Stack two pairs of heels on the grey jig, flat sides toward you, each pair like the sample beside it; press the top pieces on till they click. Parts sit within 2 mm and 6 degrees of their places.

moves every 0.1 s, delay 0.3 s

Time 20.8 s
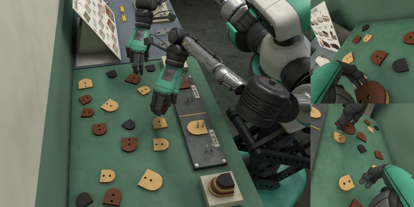C545 R479672474500600499467499406067t515506625i523588626m506588626r490540566l478539559e541628560 L502670420498600499534502594056t514491624i524420626m507420626r490459561l479460555e555617373

R501521500500500501500 L526510521501482499500e495503518
R501513499 L514512511501490498500e489514504
R500507499 L505509504e491513499
L502503502
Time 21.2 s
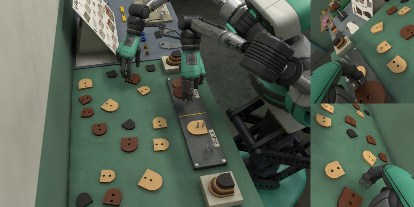C545 R471682477500600500457500410067t515506625i523588626m506588626r490540566l478539559e539630558 L521670435498600497490503600056t514491624i524420626m507420626r490459561l479460555e559603391

hold
hold
R501500500
hold
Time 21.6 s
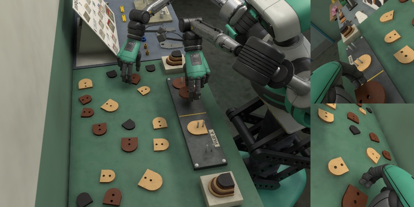C545 R471685476499600499458499409067t515506625i523588626m506588626r490540566l478539559e539631558 L524673438500600498482502598056t514491624i524420626m507420626r490459561l479460555e556607392

L499501500
hold
hold
hold
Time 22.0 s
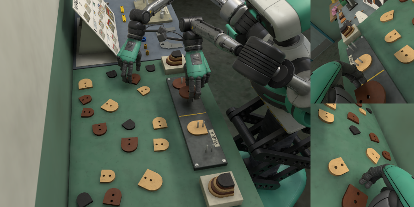C545 R472685476499600499458499409067t515506625i523588626m506588626r490540566l478539559e539631558 L525673438500600498482502598056t514491624i524420626m507420626r490459561l479460555e556607392

R500504500t500503500i500496500m500495500 L501502501500500501500
R501508499 L501504501499501501500t499494500i500503499r500499499e496506499
R501510500t500503500i500496500m500495500 L500506501499501501500
R500508500t500503500i500496500m500495500 L500507500
R500505500t500503500i500496500m500495500 L500511500
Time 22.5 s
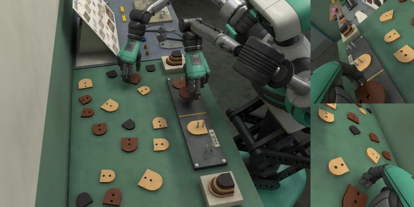C545 R472686476499600499458499409063t515507625i523585626m506585626r490540566l478539559e539631558 L525674438499600498482502598056t514491624i524420626m507420626r490459561l479460555e555608392

R501504500i500496500m500495500 L500515500e499501504
R500505500t500504500i500495500m500494500 L500517500e501497507
Ri500495500m500494500 L500516500e501497507
Rt501500500i500494500m500499500 L500512500e500499505
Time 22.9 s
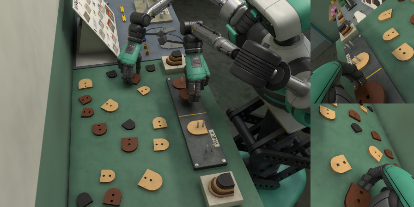C545 R472688476499600500458499409057t515509625i523581626m506580626r490540566l478539559e538632558 L525677438499600497483503598056t513491624i524420625m507420626r490459560l479460554e554610392

Ri500494500 L500507500e500500503
Rt500503500i500498499m500498499
Rt500506500m500496499r500500498l501500499 Lt501494500
Rr500500497l501500497
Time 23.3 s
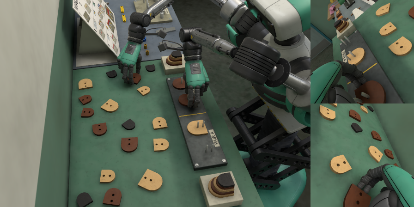C545 R472688476499600500458499409053t515508625i523576626m506576626r490540566l478539559e538631558 L525684438499600497483503598056t513491624i524420625m507420626r490459560l479460554e554609395

Rt501506500i500498500
R500503501499500500500r500500497l500500498 Lt501496500i499502500
R500499500 Lt500499500i500501500m500501500
R501494500r500501498l500501498 L499498501t500501500i500499500m500499500
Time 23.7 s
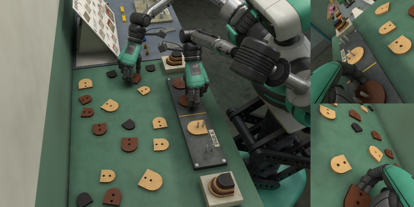C545 R472688476499600500458500409052t515508624i524575625m506575625r490540563l479539557e538632558 L525684438499600497483503598056t514491624i524420625m507420626r490459560l479460554e555609395

R502485498499498500500 L500492500t500501500i500499500m500498500e500500498
R505477495500495500500 L500484499500501500500t500502500i500498500m500498500e500501494
R511474487500488500500 L498473494500505500500t500504500i500494500m500493500r500500502l500500501e504496487
R518477478500480500500 L495466486500511500500t500507500i500490500m500491500r500501503l500500502e511487483
